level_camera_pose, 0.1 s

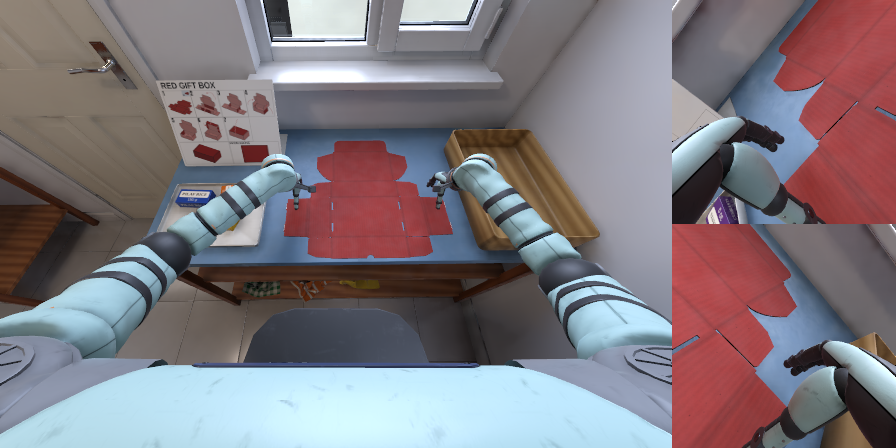R 325 597 453, 0 99 -12, -1 12 99, 81, tips 13 -10 103, 18 89 104, 3 90 105. L -126 595 449, 0 99 -12, 0 -12 -99, 81, tips 13 10 103, 18 -89 104, 3 -90 105. Base. Head 0 56. Camera 1409, 0 87 50, 100 0 0
R581649363500599488499512599081t500500500i500500500m500500500 L468649362500599488500488401081t500500500i500500500m500500500 B500500500 E500500

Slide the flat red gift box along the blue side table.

R582652363500599488499512599081 L469651362
